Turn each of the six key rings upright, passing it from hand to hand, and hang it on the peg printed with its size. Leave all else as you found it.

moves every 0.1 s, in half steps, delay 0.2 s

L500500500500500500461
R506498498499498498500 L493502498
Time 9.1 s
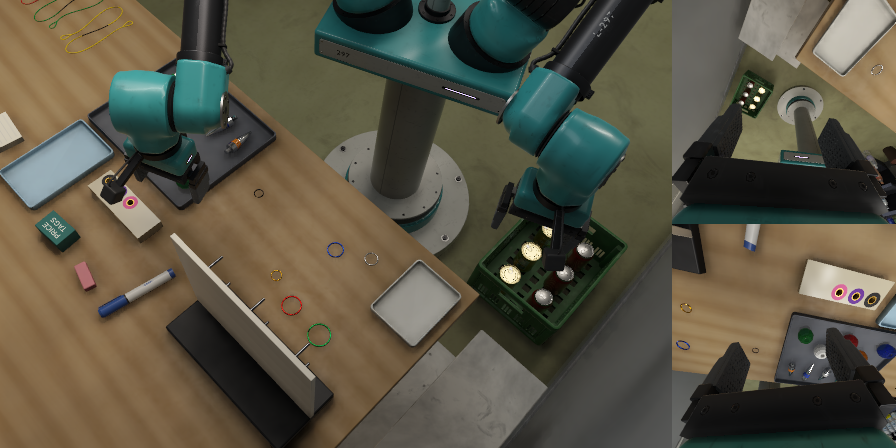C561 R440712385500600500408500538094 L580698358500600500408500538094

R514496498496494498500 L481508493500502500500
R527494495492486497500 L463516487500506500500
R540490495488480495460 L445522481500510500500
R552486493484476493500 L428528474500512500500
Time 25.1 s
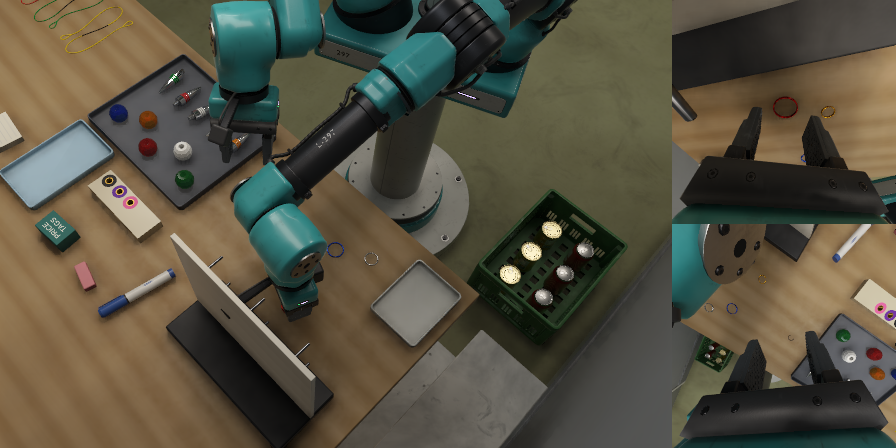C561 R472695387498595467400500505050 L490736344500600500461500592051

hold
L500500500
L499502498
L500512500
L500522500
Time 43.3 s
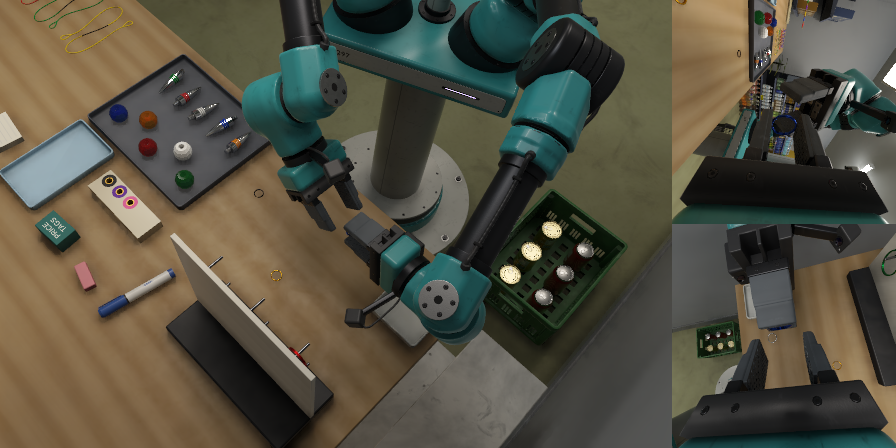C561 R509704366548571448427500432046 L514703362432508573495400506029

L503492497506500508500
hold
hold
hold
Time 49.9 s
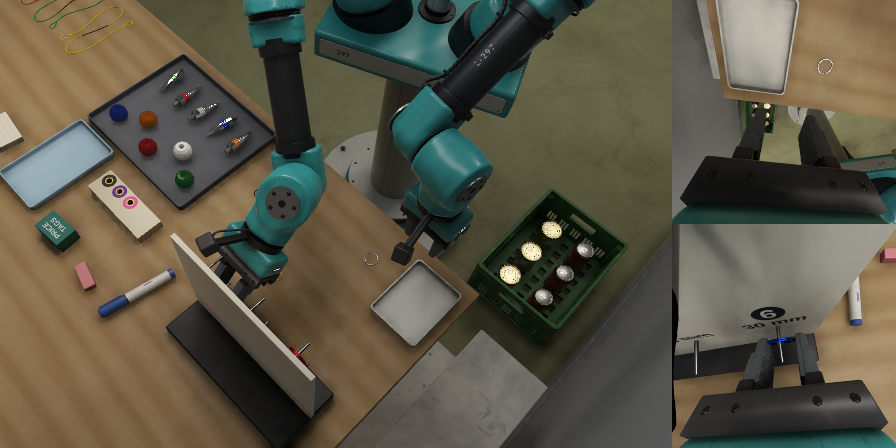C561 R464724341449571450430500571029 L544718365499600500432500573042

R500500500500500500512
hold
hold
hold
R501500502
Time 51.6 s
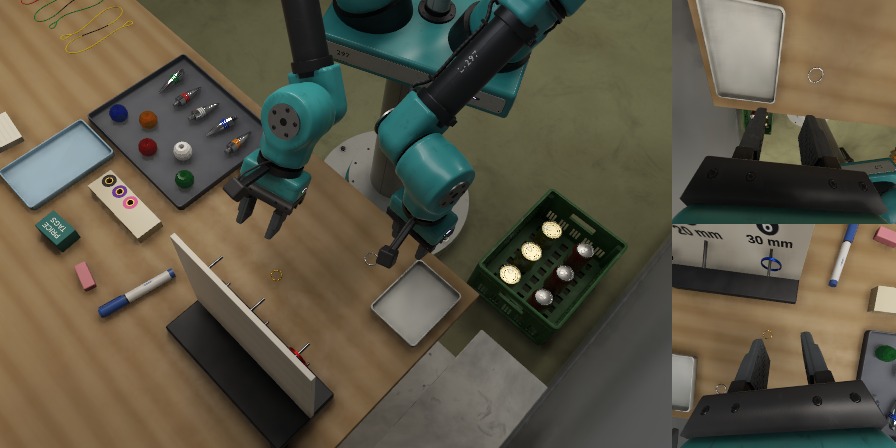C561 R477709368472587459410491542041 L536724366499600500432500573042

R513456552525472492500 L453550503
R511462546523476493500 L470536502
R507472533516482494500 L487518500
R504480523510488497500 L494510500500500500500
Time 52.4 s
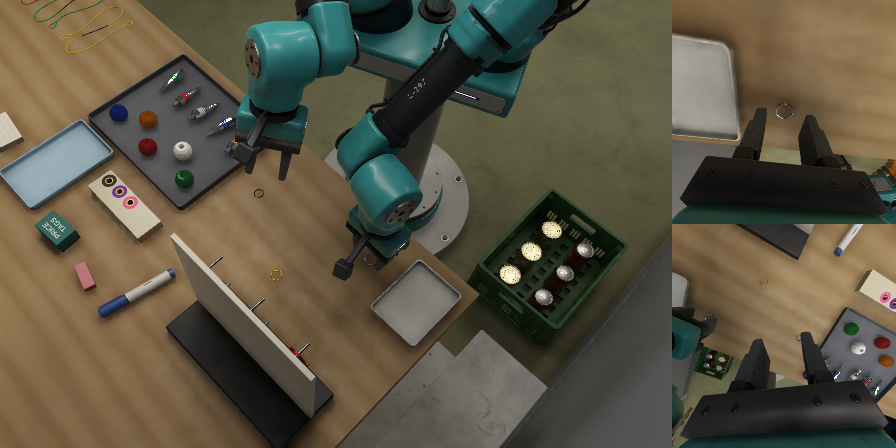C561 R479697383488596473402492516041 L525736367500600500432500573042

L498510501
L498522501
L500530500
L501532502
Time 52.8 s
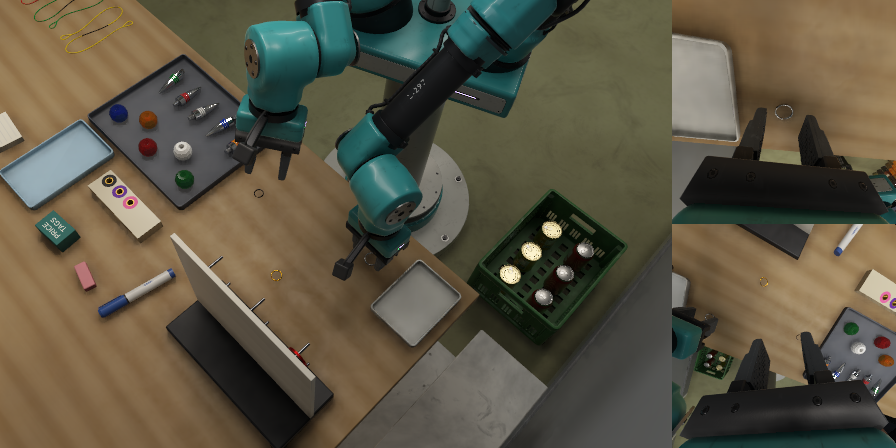C561 R479697383488596473402492516041 L524738367500600500432500573042

L500524500
L500514500500500500460
L500508500500500500460
L500504500500500500463
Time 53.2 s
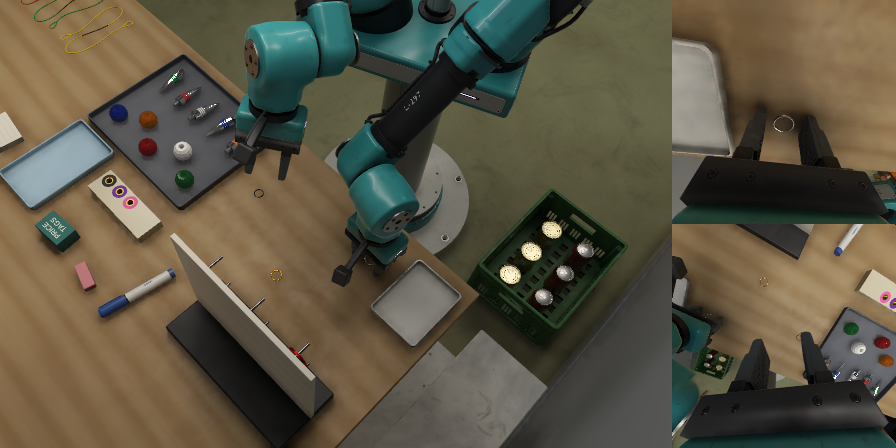C561 R479697383488596473402492516041 L524743367500600500432500573037

hold
hold
hold
hold
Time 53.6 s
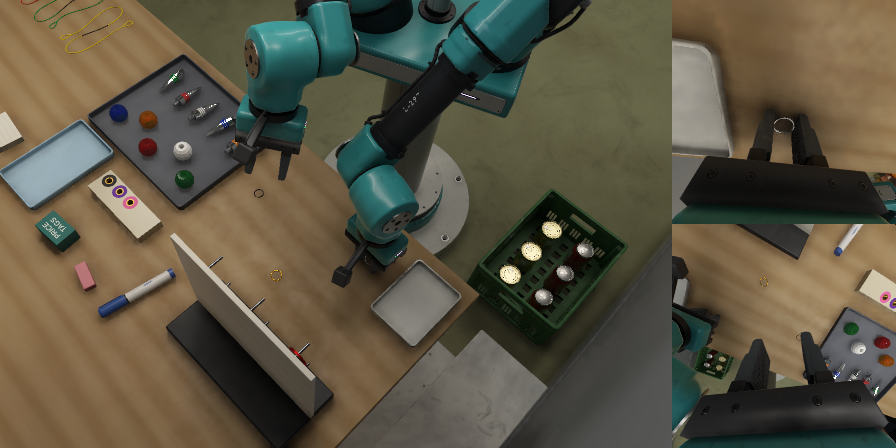C561 R479697383488596473402492516041 L524743367500600500432500573024

hold
L500494503503500503500
L498484501508500506500
L497468500515500514500
R502502499 L494460500520500520500
R505502496497496500500 L492458499524500522500
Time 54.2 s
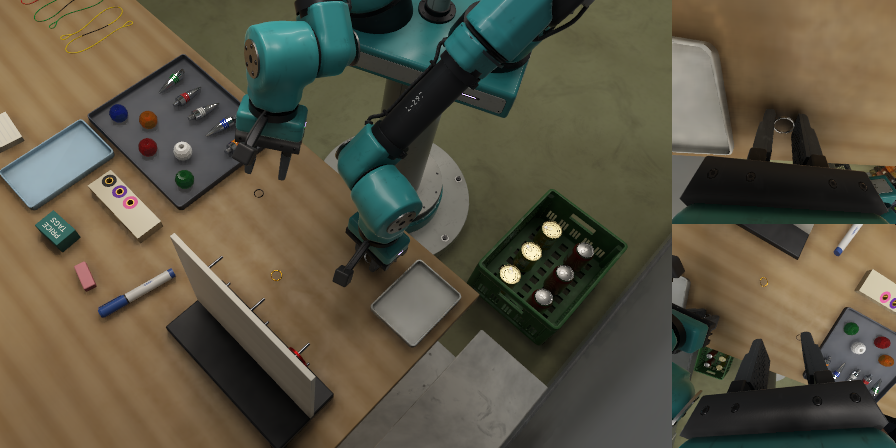C561 R479697383488596473402492516041 L524740367495600506432492573024

R509504492496490498500 L490464498526500525500
R519504489492482497500 L490466498528500526500
R525506484488476495500 L490468495528500526500
R531508481485472492500 L489470496528500526500
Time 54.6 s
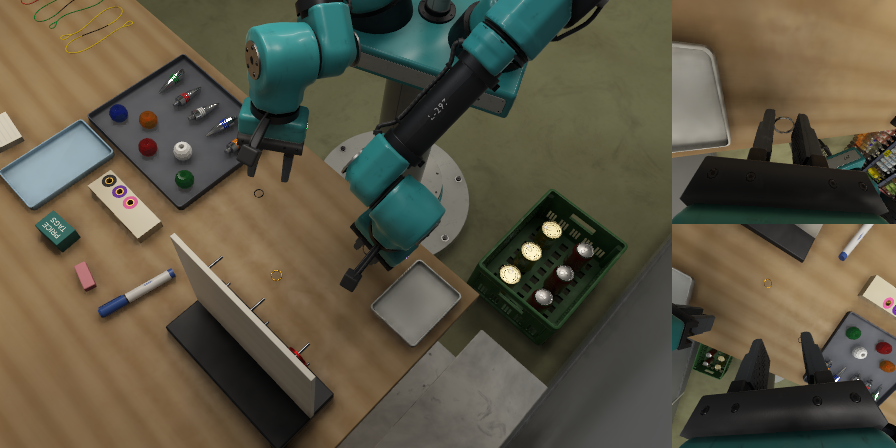C561 R482698381491595469401494508041 L522732367477594524435467569024

R534510479484470490500 L490472495528500526500
R537510479482468492500 L490470495528500526500
R537508479482466492500 L490470495528502526500
R537508479484466490500 L490470495526502525500
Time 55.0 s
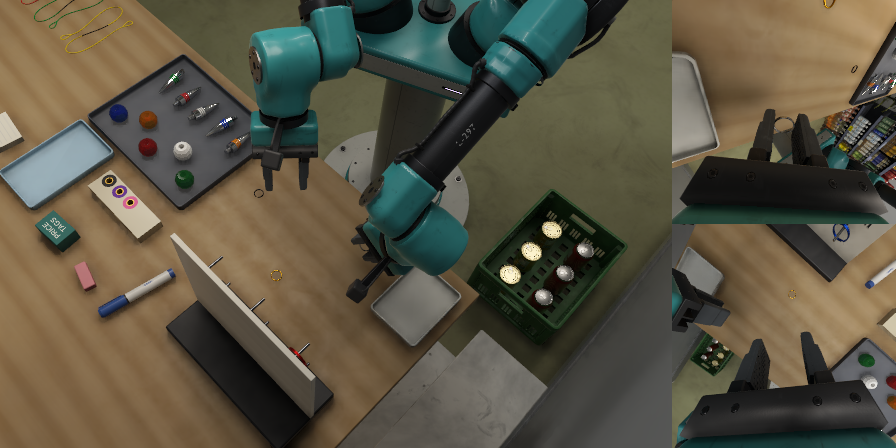C561 R489700377505590458401499487041 L520725366460581542444442559024

R537510479484466490500 L492472494528500526500
R538508480482468492500 L493470495528500526500
R538508480482468492500 L492470494529500525500
R537508482484466490500 L492468494526500525500
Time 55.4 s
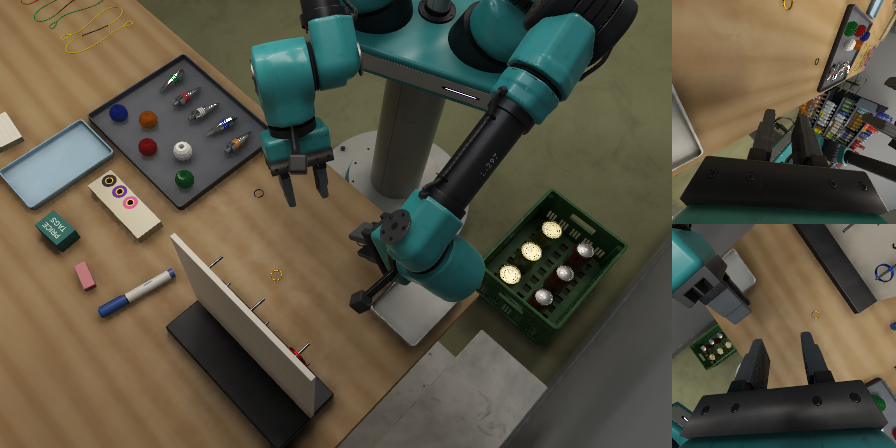C561 R497702372522583450407502462041 L518718365446562557458421545024

R536508480484466490500 L492470494526500525500
R534506481485470492500 L494468492528500526500
R530506485486474493500 L494468492528500526500
R523504490489478493500 L494468492528500526500
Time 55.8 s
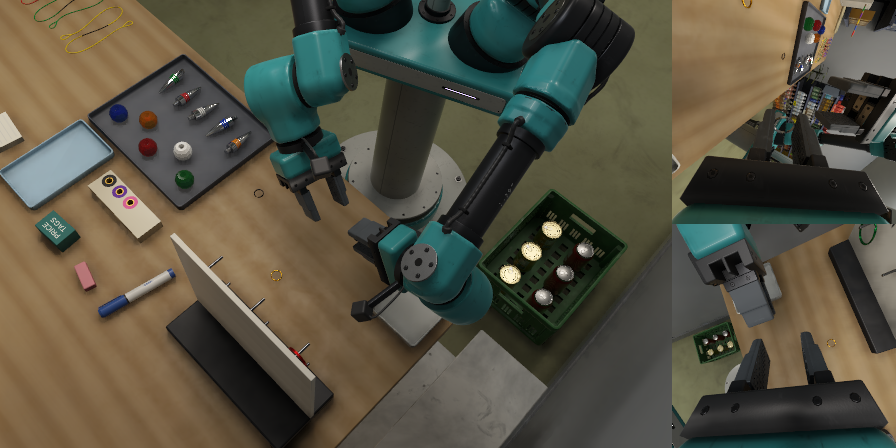C561 R505703368539575447419502441041 L516711363437538567474408528024

R515504493493484495500 L494470492526500525500
R507500496496492498500 L495474494524500522500
L498478494521500519500
L496482495517500514500
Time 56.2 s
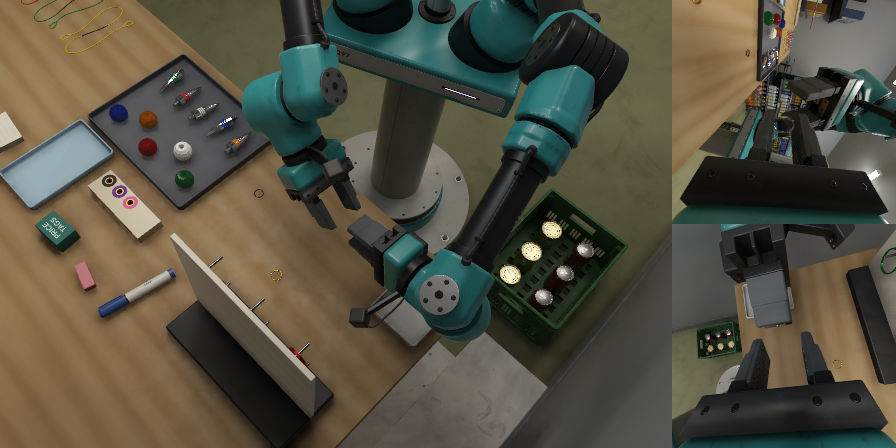C561 R509704366548571448426500432041 L515704362432513572492401510024

R500502500 L497488497512500511500
L499492498506500508500
hold
hold
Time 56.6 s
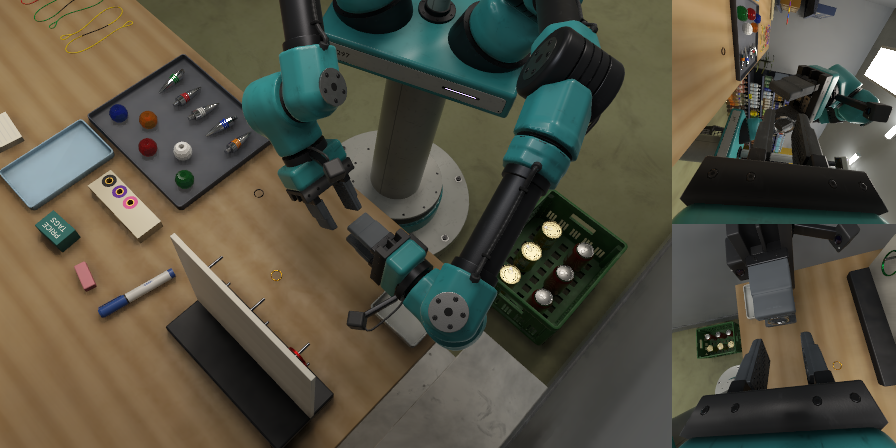C561 R509704366548571448427500432041 L514701361432500573500400500024

hold
R506500495
R512500490
R517500486
R517500483
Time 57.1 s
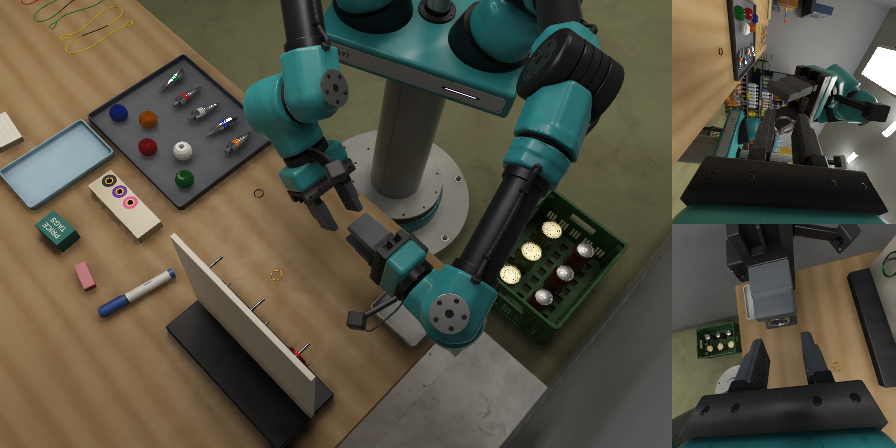C561 R510704365548571448427500432041 L514701361432500573500400500024

R514500485
R509500492500500500460
hold
R502500499
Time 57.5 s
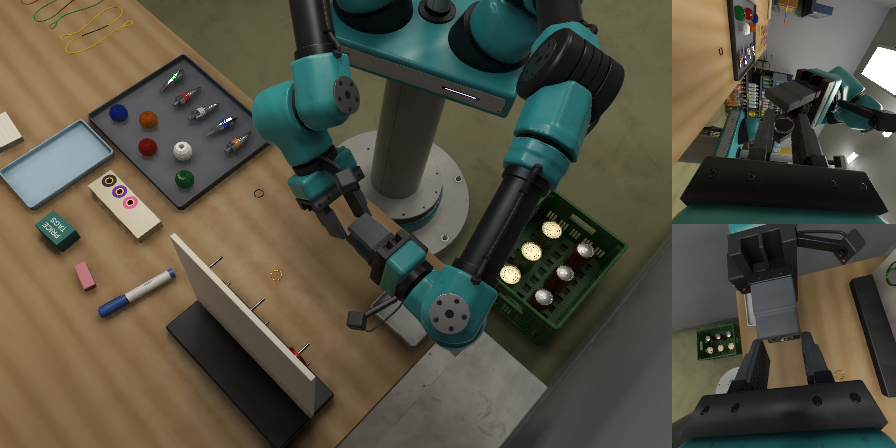C561 R513704362548571448427500432036 L514701361432500573500400500024

R500500497
hold
hold
hold
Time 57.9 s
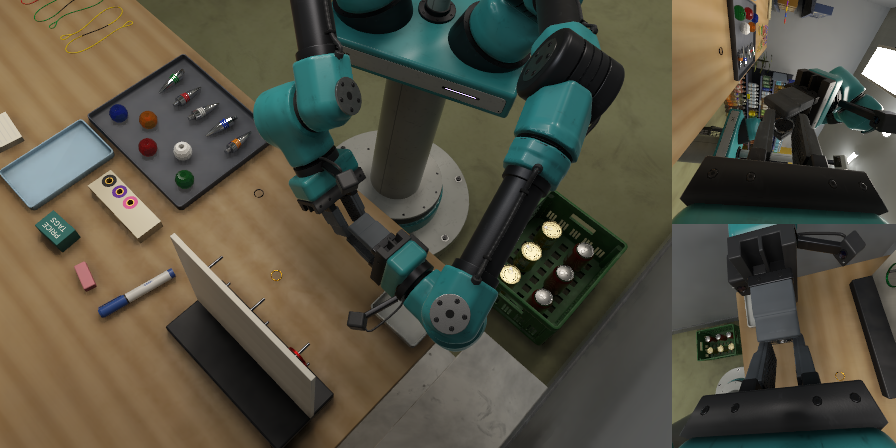C561 R513704362548571448426500432024 L514701361432500573500400500024

L498500501500500500513
hold
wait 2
R496500501 L505500493499500498500
R488500505503504500500 L514502485497500497500
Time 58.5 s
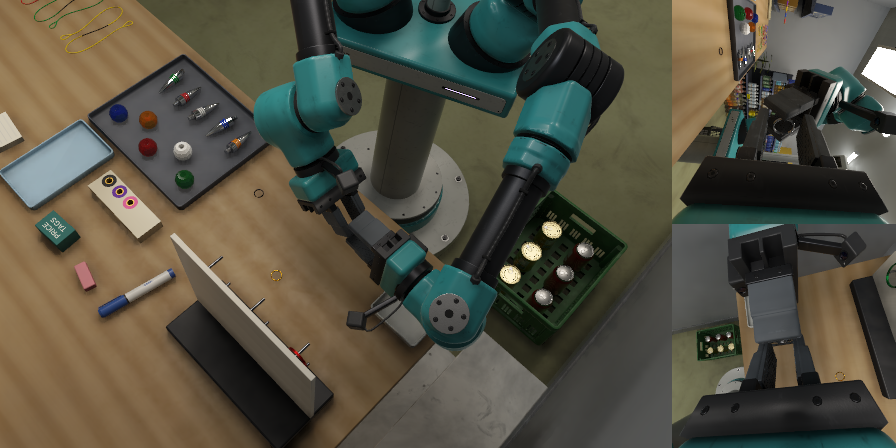C561 R513704362548571448427500432024 L514701361432500573500400500037

R483498501508512501500 L529502475494500492500
R481498490514520501500 L544504468487500488500
R482498482518526503500 L546504474482500482500
R479498476520530504500 L542506491476500475500
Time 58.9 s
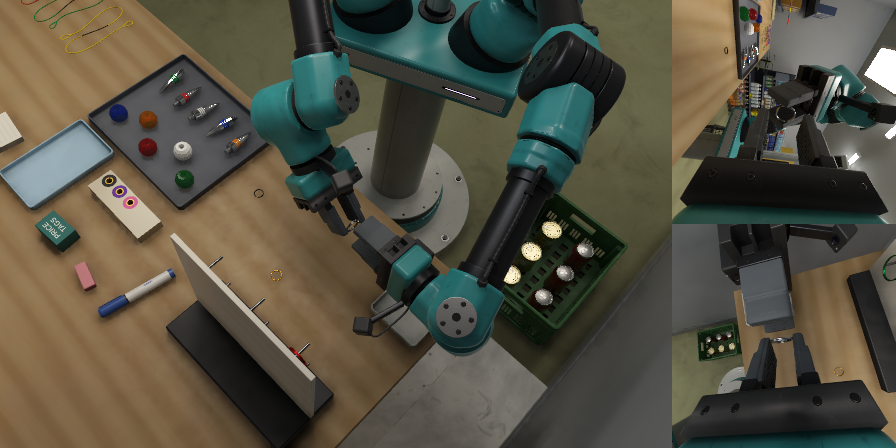C561 R510704362545573449423503437024 L519702357432505573496400504037

R479496473518532506500 L535504504472500474500
R481496474516534507500 L529504512472500474500
R482496476514536507500 L527504516472500474500
R481496474511536507500 L527504516472500474500
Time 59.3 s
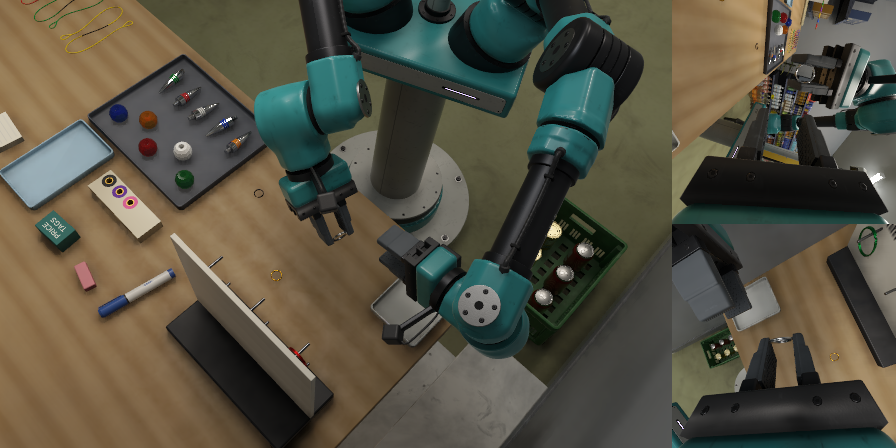C561 R506703357531581451410508456024 L527703355435530570479405522037

R481498474509536508500 L527506516472500474500
R482496476508536509500 L526504518472500474500
R482496476503538510500 L527504516471500472500
R479494476501538510500 L529504515471500472500
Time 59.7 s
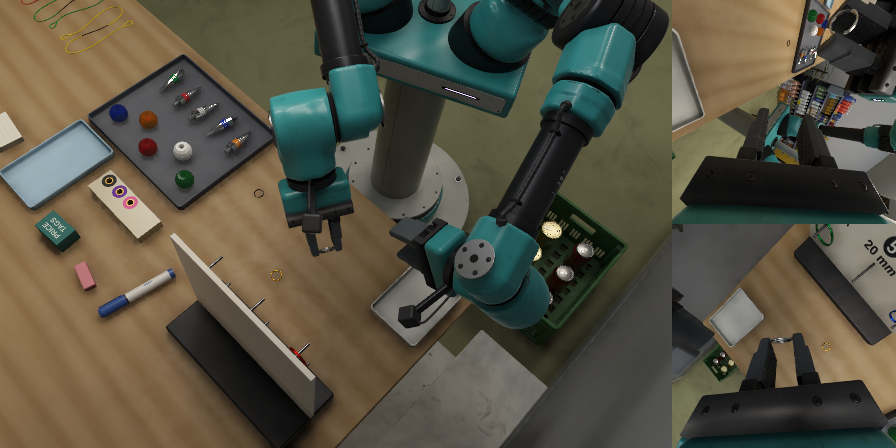C561 R502703351514587452402506482024 L533704359443555561462417540037

R481496477501538510500 L526502515472500474500
R481496477499538508500 L527502516472500474500
R481494477495536510500 L527502516472500474500
R481494477492536509500 L527502513472500474500
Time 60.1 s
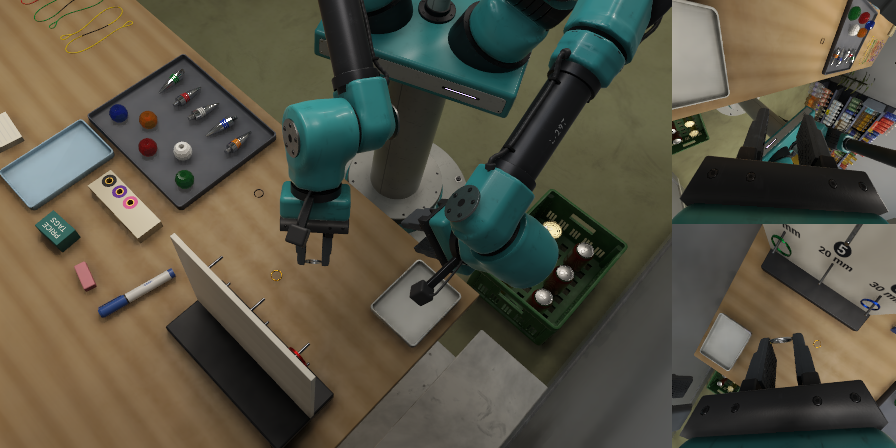C561 R497701346494588453401499511024 L539705362456577546447436556037

R482496476491536508500 L527502513472500474500
R482494476488536508500 L530502514472500474500
R482494476485534507500 L529500515474500472500
R482494479482534507500 L529500515474500472500
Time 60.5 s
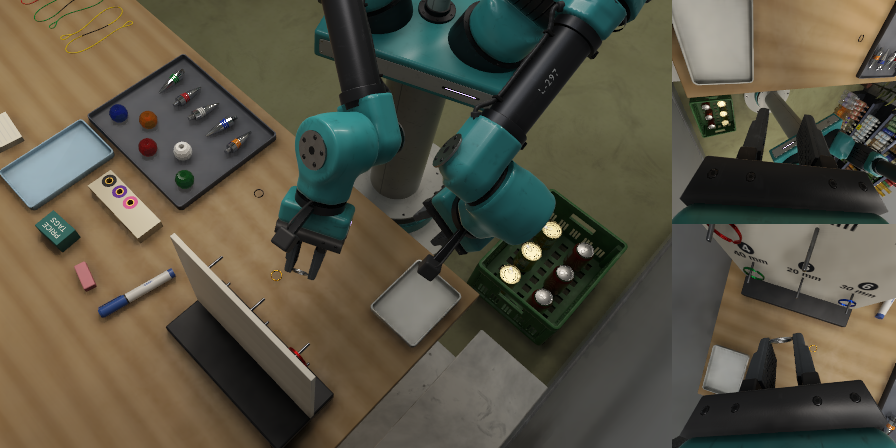C561 R493700341476584452407494537024 L546705365473592528437461567037

R482494479481532506500 L526500515474500475500
R485494479483528504500 L523500512477500480500
R484494482484526506500 L519500510482500482500
R487494485487522506500 L516500507485500486500
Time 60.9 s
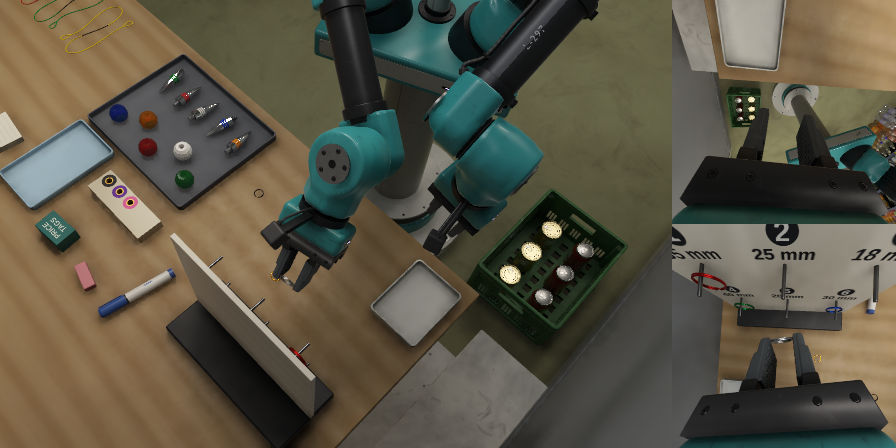C561 R490699336460577450419497559024 L552705368491599509432487572037

R494498490491514502500 L511500504489500491500
R498498494496508501500
hold
R500500500
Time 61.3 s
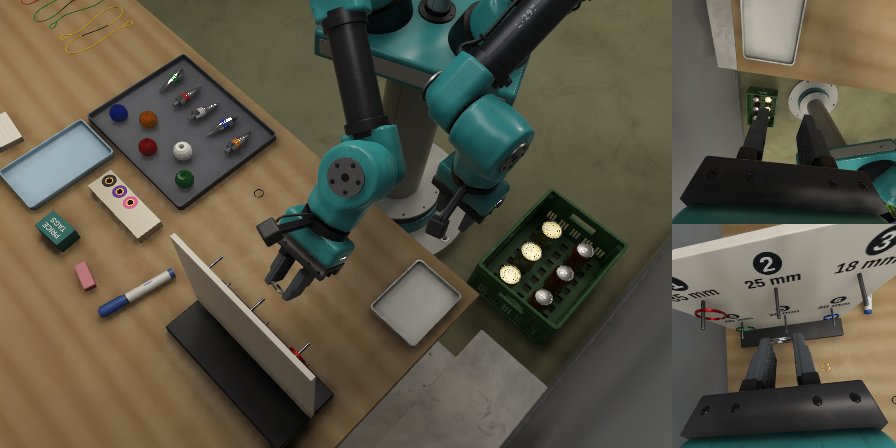C561 R487698333451571450429500570024 L555705370500600500432500573037

hold
hold
R489502491
R480502480
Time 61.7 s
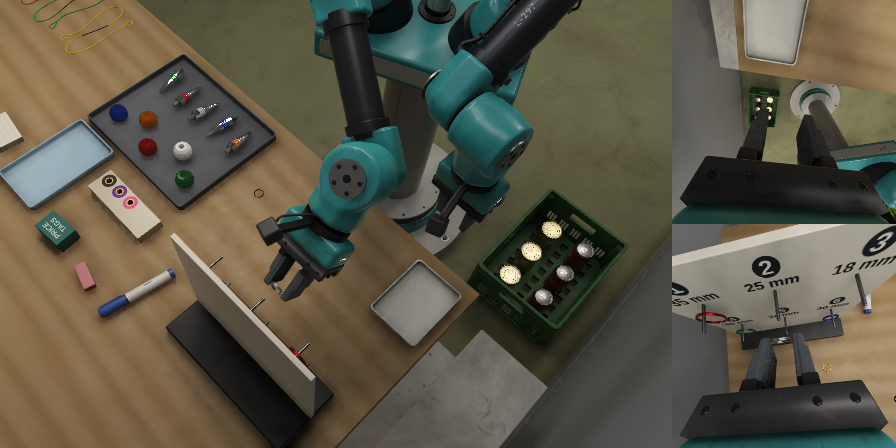C561 R487698333450571450429500571024 L555705369500600500432500573037

R472502471
R471500469
R474506475
R483510483
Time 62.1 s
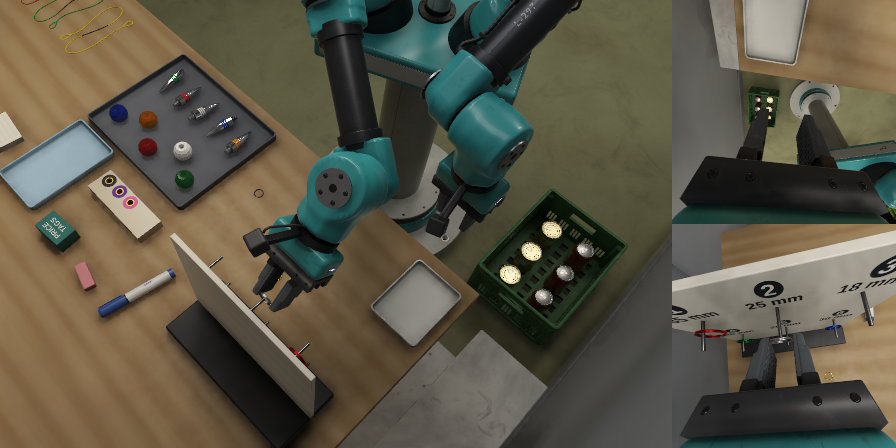C561 R482698328450571450429500571024 L555705369500600500432500573037

R491508492
R499504498
hold
hold
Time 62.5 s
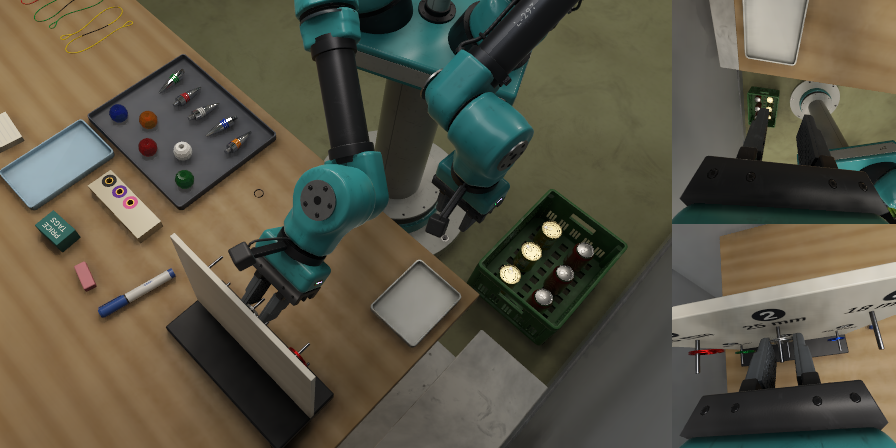C561 R479699326450571450429500571024 L555705369500600500432500573037

hold
hold
hold
R500500500500500500512
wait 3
R504500505
